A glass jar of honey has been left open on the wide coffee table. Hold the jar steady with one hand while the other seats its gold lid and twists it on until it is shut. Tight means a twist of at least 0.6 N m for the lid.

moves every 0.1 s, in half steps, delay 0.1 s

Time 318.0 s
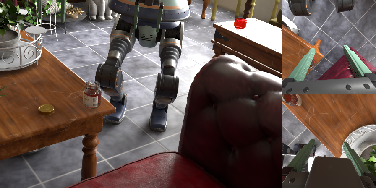C528 R425626617499600500401499514080e396575681 L520626622500600500599500486080e591575615

hold
R500506500 L500506500
R500518500e500518500 L500518500e500518500
R500536500e500536500 L500536500e500536500
R500548500e500544500 L500548500e500546500
R500552500e500546500 L500552500e500548500
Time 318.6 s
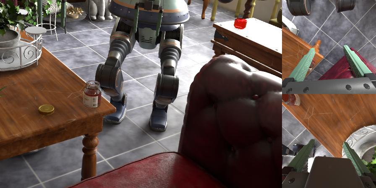C528 R425632617499600500401499514080e396579681 L520632622500600500599500486080e591579615

R500548500e500546500 L500548500e500546500
R500542500e500544500 L500542500e500544500
R500528500e500538500 L500528500e500536500
R500512500e500522500 L500512500e500520500
R500504500 Le502506500
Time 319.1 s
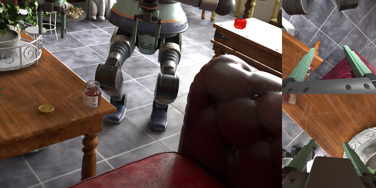C528 R425643617499600500401499514080e396591681 L520643622500600500599500486080e591591615

hold
L500502500
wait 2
Le504472497
Le504438501
Re500496500 Le503428504
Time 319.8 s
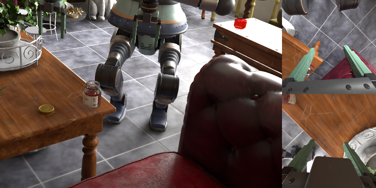C528 R425643617499600500401499514080e396593681 L520643622500600500599500486080e591589615

Le497428507
Le491428510
Le490430514
Le489430518
Le485432521
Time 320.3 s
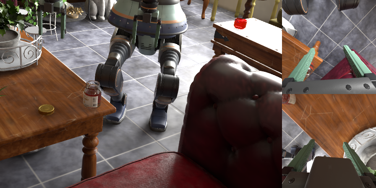C528 R425643617499600500401499514080e396592681 L520643622500600500599500487080e590569617

Le480434524
R501502492 L495504495503494504500e487458516
R503510471498500500500 L478518477511476516500
R506518448496502501500 L459534460519458527500
R509526432494502501500 L447544452522446535500
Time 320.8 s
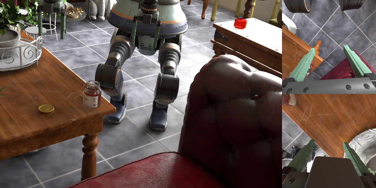C528 R425644614499600500401499514080e397593679 L518645620494600503600506495080e588558621

R509530423492502501500 L443546451523440539500
R509530421492502501500 L445544448525438540500e530568487
R507530422492502501500 L447542450525438542500e527564491
R507532420490502502500 L450542454523436543500e521564494
R509536419488502502500 L452542455523436541500
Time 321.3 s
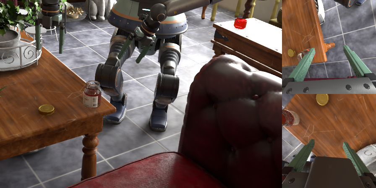C528 R428652594499600494401500516080e404597664 L503656606455588512579534552080e594577616

R509538419488502502500 L454540457525436540500
R509540421488502502500 L459538458525436542500
R508542426488504502500 L463536464523438543500
R508544428488504502500 L466536467525438542500
R507546432486504502500 L469534471525438542500e452522494
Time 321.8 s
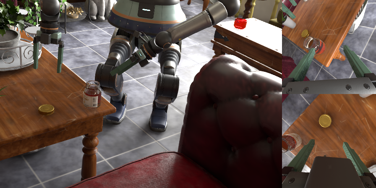C528 R430663573497599484402500518080e416602651 L491667593423563491519536591080e596593616

R506550438484504503500 L474534468523438541500e457542499
R504550451484504503500 L483534470522442537500e473564507
R502548463485502505500 L486528478520448533500e490582516
R502544477486502502500 L491522481515456528500
R502536488488504502500 L494518487512466520500
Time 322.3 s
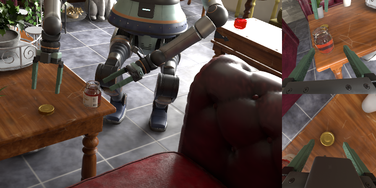C528 R431676558494596472402500521080e427607644 L485677586418539458458510590080e588607617

R499520494 L497510494506482511500
hold
L500498500500500500500
R500500500
hold
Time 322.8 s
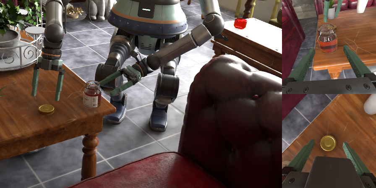C528 R432681556492594467403500523080e427610645 L485679584422534447444500583080e587614619

R500504500 L495500497
R500516502 L485498484
R503528504 L473500474
R503534504 L462510470
R501534504 L458518468
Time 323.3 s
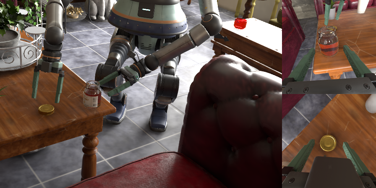C528 R432684556492594468403500523080e428612645 L481679581422534447444500583080e584615619

R500532502 L459518472e451516508
R502530500 L463516476
R500528500 L468514479
R500520500 L477512484
L488506492
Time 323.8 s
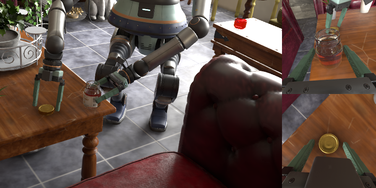C528 R432693557492594468403500523080e432616644 L471684573422534448444500583080e572620622

hold
hold
R500500500
R500500500500500500460 L500500500500500500460
R500500500500500500460 L500500500500500500460
R500500500500500500460 L500500500500500500460
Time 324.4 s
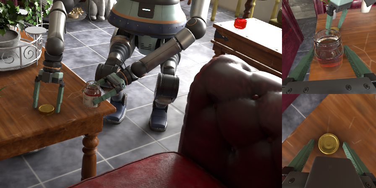C528 R432694557492594468403500523076e432616644 L469684572422534448444500583077e570621623

R500500500500500500460 L500500500500500500490
R500500500500500500490 L500500500500500500490
R500500500500500500490 L500500500500500500490
R502490502500498500490e490488500
R505458503500490500500
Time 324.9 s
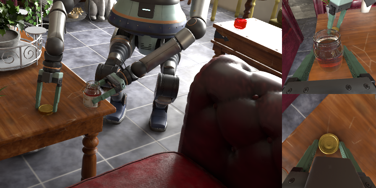C528 R432694557492594468403500523059e432616644 L469684573422534448444500583069e570621623

R511424504500482500500
R528408511500474500500
R546406521500470500500
R563416528502466500500
R581432535502464500500
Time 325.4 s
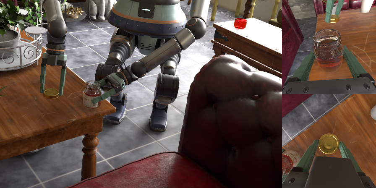C528 R437677559497594466400500508058e422608648 L469684573422534448444500583069e570621623

R592452539502464500500e487480506
R596472543500464500500e494488501
R594490541500464500500e502498498
R585504536502464498500
R570514529502466498500
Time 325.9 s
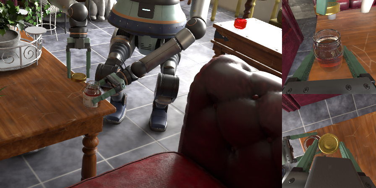C528 R462663570509594467404499471058e419604649 L469684572422534448444500583069e570621623

R553518524500472500500
R526512512500486500500
hold
hold
hold
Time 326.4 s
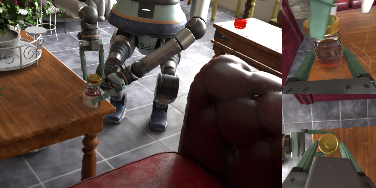C528 R474666575516594471412500453058e420606648 L469684572422534448444500583069e570621623

R497508505
R493516509
R495518507
R498514502
R500512500
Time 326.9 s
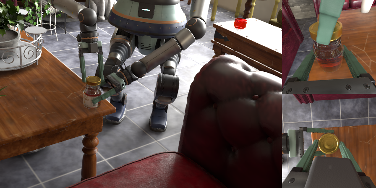C528 R473669576516594471412500453058e420607650 L469684573422534448444500583069e570621623

R500510500
R500506500
hold
hold
R500504500
R500508500
